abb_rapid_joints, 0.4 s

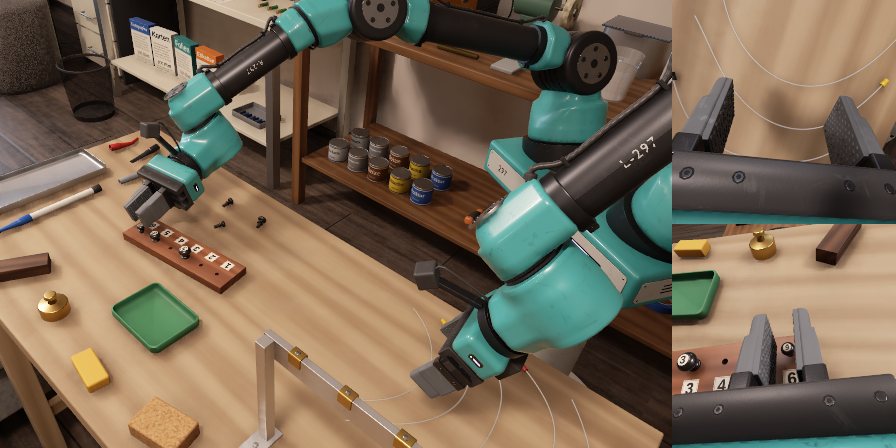R joints 0 71 50 83 28 62, 917 -73 54, 73 61 -31, 64 -77 0, 18. L joints 13 31 110 21 22 94, 571 342 77, 32 -39 -86, -77 -64 0, 77. Camera 856 698 599, -27 -75 -61, -95 30 6
T_ROB_R: MoveAbsJ [0.3,70.8,49.8,83.3,28.0,62.3], vmax, fine, tool0;
T_ROB_R: g_MoveTo 18.1;
T_ROB_L: MoveAbsJ [13.1,31.0,110.5,21.4,22.2,94.3], vmax, fine, tool0;
T_ROB_L: g_MoveTo 77.5;

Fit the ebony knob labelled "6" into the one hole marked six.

T_ROB_R: MoveAbsJ [-0.2,70.4,50.0,80.5,27.1,65.2], vmax, fine, tool0;
